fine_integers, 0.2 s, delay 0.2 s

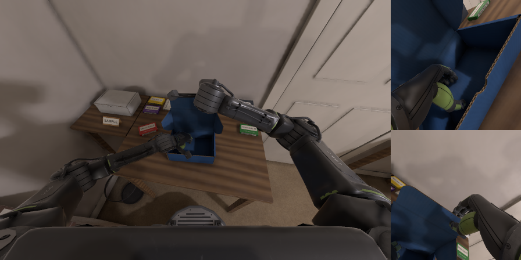R 533 -37 1059, 37 -5 -93, 92 -8 38, 8, tips 15 33 124, 21 59 125, 4 54 126, -13 53 122, -28 57 109. L 470 56 780, 9 1 -100, -84 55 -7, 57, tips 15 -11 125, 21 -83 126, 4 -83 125, -13 -83 122, -28 -85 110. Base. Head 0 52. Camera 94 1 1412, 62 0 -79, 0 -100 0
53271,-3664,105916,20837,19097,3581,809,1535,3318,12428,2098,5870,12530,381,5383,12568,-1273,5333,12162,-2758,5696,10922,46974,5569,78011,-14577,26873,-495,5696,1509,-1075,12459,2087,-8258,12570,379,-8285,12526,-1270,-8339,12160,-2766,-8505,10959,0,0,0,-14,9092

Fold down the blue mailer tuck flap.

53314,-3706,105827,20848,19104,3568,0,1854,6467,11082,1998,4262,11888,483,4650,12093,-1234,4875,12060,-2737,5244,10903,46809,5778,76379,-14624,26734,-770,4229,1937,-1954,12475,2084,-8274,12571,384,-8336,12523,-1267,-8355,12161,-2768,-8501,10961,-1,2,1,-10,9090
